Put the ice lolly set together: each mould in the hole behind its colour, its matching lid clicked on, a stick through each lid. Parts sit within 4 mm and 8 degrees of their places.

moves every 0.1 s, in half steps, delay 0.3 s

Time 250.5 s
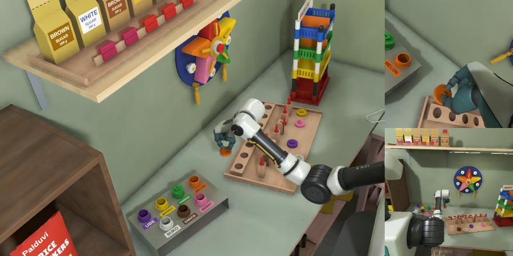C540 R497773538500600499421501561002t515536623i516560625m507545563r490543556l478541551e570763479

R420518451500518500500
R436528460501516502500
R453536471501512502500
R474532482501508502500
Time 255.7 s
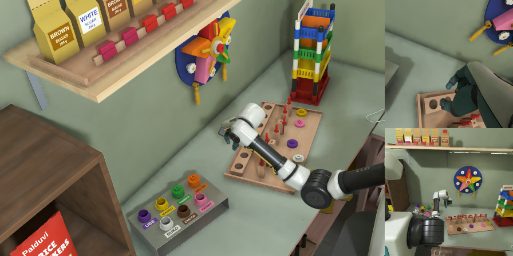C540 R507773545499600502451498587012t515527624i515566625m506543573r490541564l478539558e569765475

R599510553500512500500
R596516552499512498500m500500501
R597520554499512498500
R596524552500510500500
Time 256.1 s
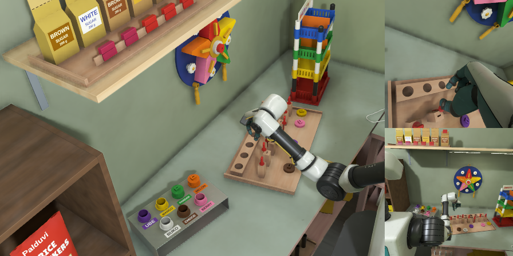C540 R528775557499600501458498591013t515527624i515566625m506544574r490540566l479539559e584771486

R593532551500510500500
R591540550500512500500
R580550543499512498500
R571558538499510498500
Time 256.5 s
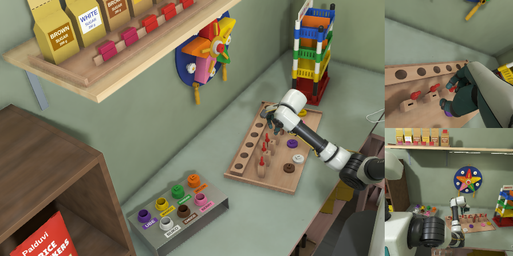C540 R549780569500600501466499594013t515527624i515566625m506543574r490540566l479539559e606773497

R550566526500508500500
R531564514500508500500
R515542505
R504514500502502499500
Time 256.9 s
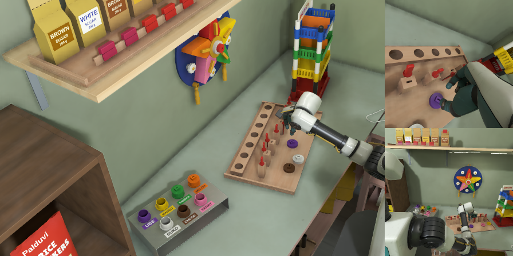C540 R565792578501600500473500596013t515527624i515566625m506543574r490540566l479539559e626771502

hold
hold
hold
hold
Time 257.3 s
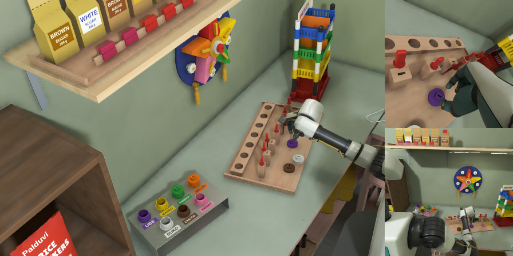C540 R568800580500600500476500597013t515527624i515566625m506543574r490540566l479539559e630772501

hold
R499496496
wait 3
R499510498
R500524500501502502500
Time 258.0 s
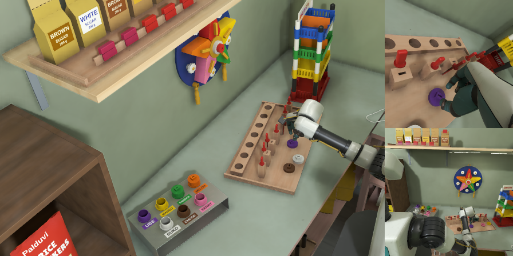C540 R568800579501600500476500597013t515527624i515566625m506543574r490540566l479539559e630772501

R500528500
R499520498
R501514497
R501508497
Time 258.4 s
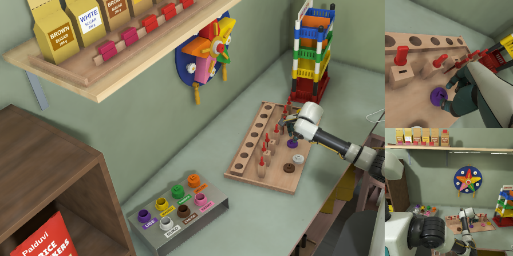C540 R568804580500600500477500597013t515527624i515566625m506543574r490540566l479539559e630773500

hold
hold
hold
Rt500505500i500495500
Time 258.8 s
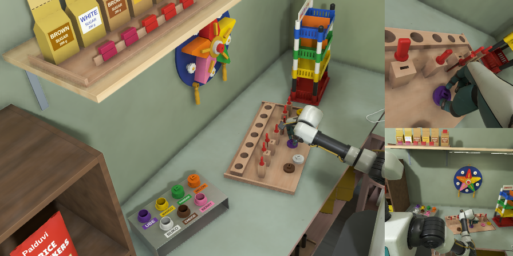C540 R568807580500600500477500597013t515527624i515566625m506543574r490540566l479539559e629774498

hold
Rt500505500i500495500
Rt500505500i501495500
Rt500504500i501495500
Rt500505500
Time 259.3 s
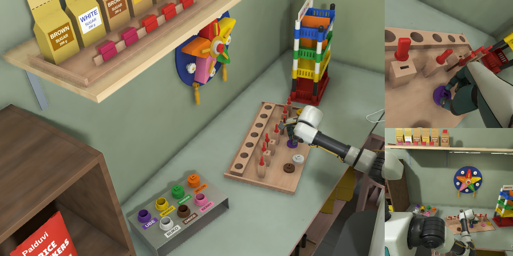C540 R568807580500600500477500597007t515531624i515562625m506543574r490540566l479539559e629774498

Rt500504498i500496498m500500499
Rt501509497i501491497m500500497r500500498l500500498
Rt501513495i502487495r500500497l500500497
Rm500500497
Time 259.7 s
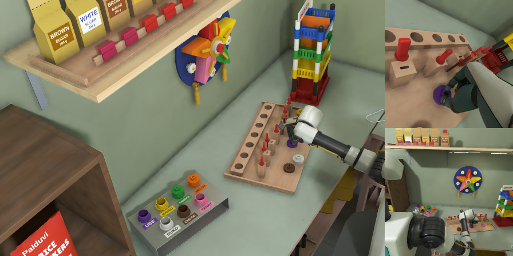C540 R568807580500600500477500597003t515534625i516560626m506543574r490540566l479539559e629774498

Rm500500497r500500497l501500497
Rm500500497r500500497
Rm500500497l501501498
Rm500500497r499500497l500500498
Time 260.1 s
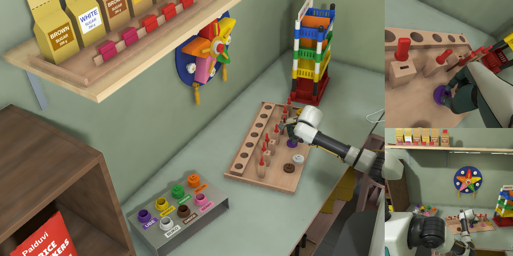C540 R568807580500600500477500597001t515535624i516558625m506544571r491540563l479539557e629774498

R499480498
R499450498m500500497r500501497l500500498
R499418498
R501402497t502512496m500500497l500501499
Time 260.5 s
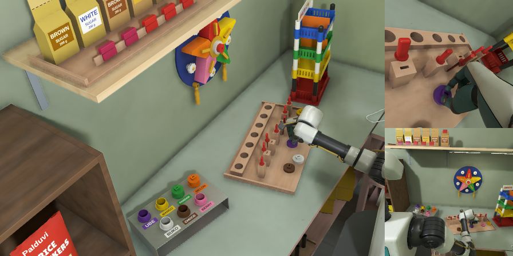C540 R568807580500600500477500597001t515535624i516558625m507544567r490540559l479539554e629774498

R487400494
R460408491499504498500m500501498r499501499l500501499
R433424491499508498500
R410444488500510500500
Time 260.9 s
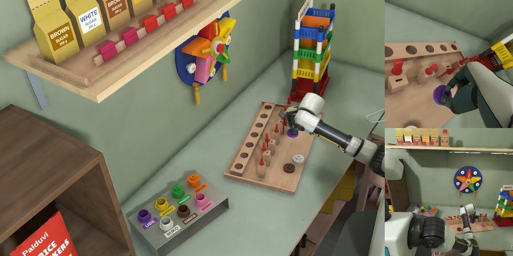C540 R568790580500600501477499597002t515535624i516558625m507544564r491541557l479540552e630770503

R398460484500508500500r500501499l500501499
R396472483500508500500
R394480484500508500500
R394488484502508499500
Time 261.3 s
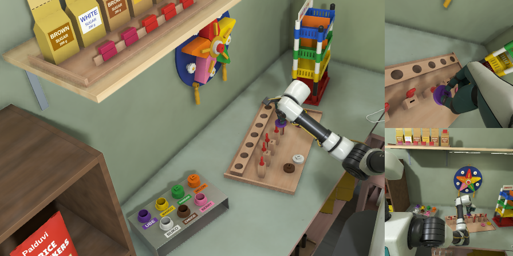C540 R552777578500600500482500598002t515535624i516558625m507545563r490542557l478541551e609768504

R398502484502508499500
R407520485500508500500
R432524489501506502500
R470512494
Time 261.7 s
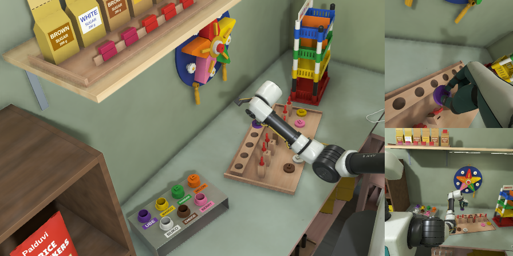C540 R530774575500600500488500599002t515535624i516558625m507545563r490542556l478542551e583761497

hold
hold
R503496497
hold
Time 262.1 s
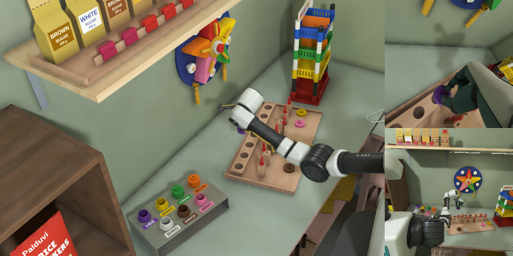C540 R518778574500600500492500600002t516535624i516558625m507545563r490542556l478542551e572755493

hold
B501501507
B502503519
B504505532
B505507544
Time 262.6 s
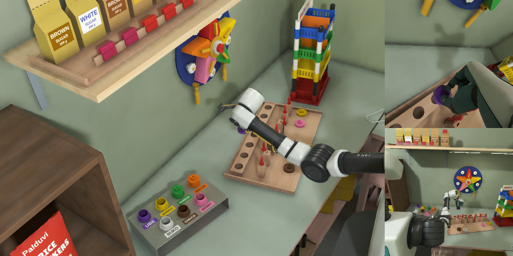C540 R518778574500600500492500600002t516535624i516558625m507545563r490542556l478542551e572755493

B506509555
B507510564
B508511571
B508511574
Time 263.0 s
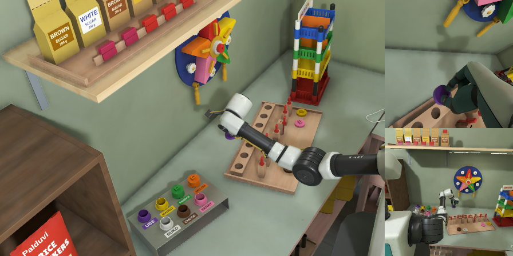C540 R501778565500600500483500599002t516535624i516558625m507545563r490542556l478542551e562755489

B508512575
B508512575
B507511571
B507510566
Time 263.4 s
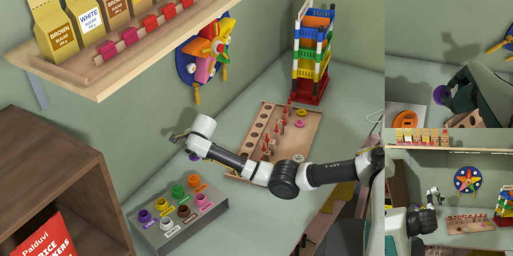C540 R465778538500600500463500593002t516535624i516558625m507545563r490542556l478542551e541755476

R504496499 B506509557
B505508547
B504505535
B503503523
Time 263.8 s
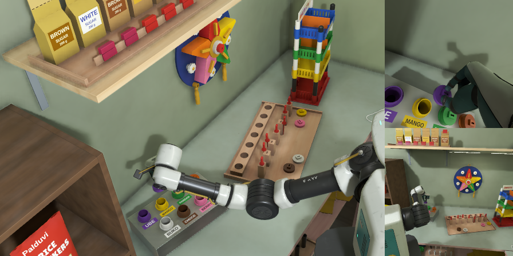C540 R435778503500600500444500583002t516535624i516558625m507545563r490542556l478542551e522755459

hold
hold
hold
hold
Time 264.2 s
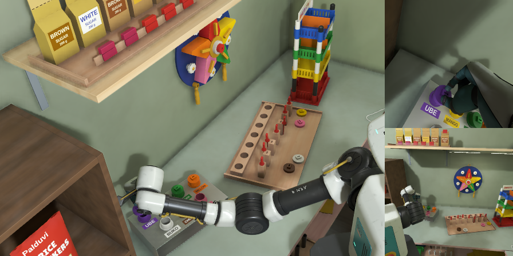C540 R423778482500600500435500576002t516535624i516558625m507545563r490542556l478542551e514755448

hold
hold
hold
hold
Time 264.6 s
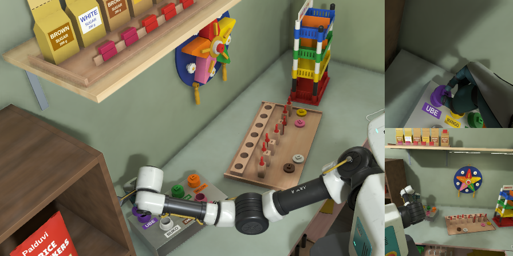C540 R423778482500600500435500576002t516535624i516558625m507545563r490542556l478542551e514755448

hold
R508504510501502502500
R511512519503504501500
R512518521503504501500
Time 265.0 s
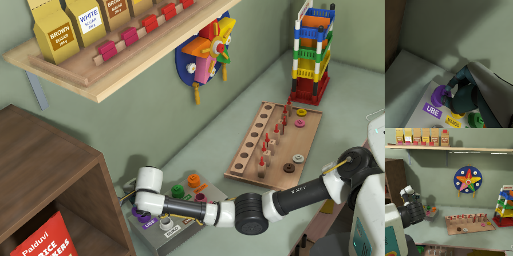C540 R422778482500600500435500576002t516535624i516558625m507545563r490542556l478542551e514755448

R510518515503504501500
R507510508
hold
R503496497501500502500
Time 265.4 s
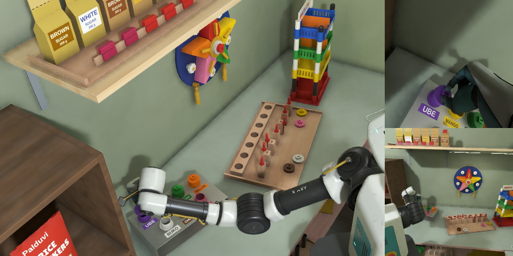C540 R424781485499600501437499577002t516535624i516558625m507545563r490542556l478542551e515757450

hold
hold
R502506499
R502518499
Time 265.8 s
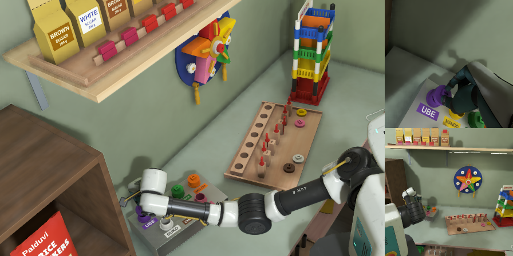C540 R424782486498600502437498578002t516535624i516558625m507545563r490542556l478542551e516758450

R502520499
R501512497
R503510497
R504510499
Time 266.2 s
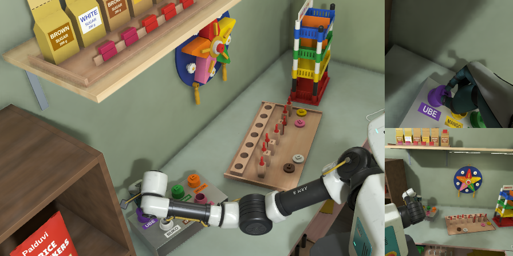C540 R424785486498600502437498578002t516535624i516558625m507545563r490542556l478542551e517759450

R504504499
hold
hold
R501498497
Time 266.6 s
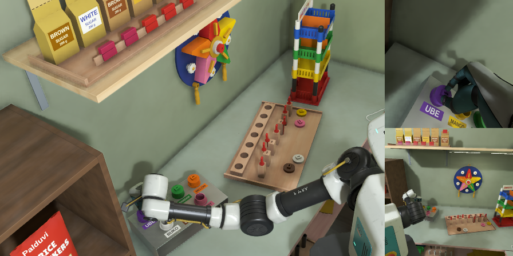C540 R424788486498600502437498578002t516535624i516558625m507545563r490542556l478542551e518760450

R501502497
R501508497
R502512499
R504516499
R504522499
R504526499
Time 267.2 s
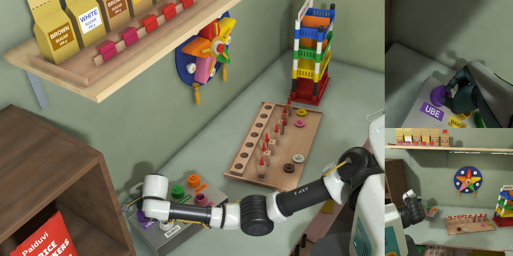C540 R424788486498600502437497578002t515535624i516558625m507545563r490542556l478542551e518760450

R502530499
R502534499
R501540497
R501544497
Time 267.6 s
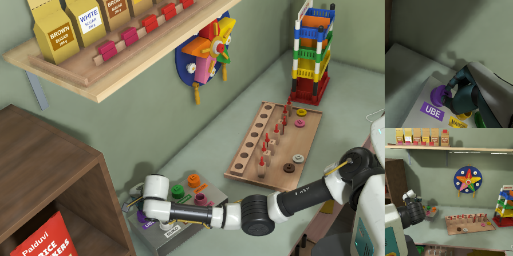C540 R424789486497600502437497578002t515535624i516558625m507545563r490542556l478542551e518760450

R496500500500500500500
hold
R496502500
R503502497502500499500
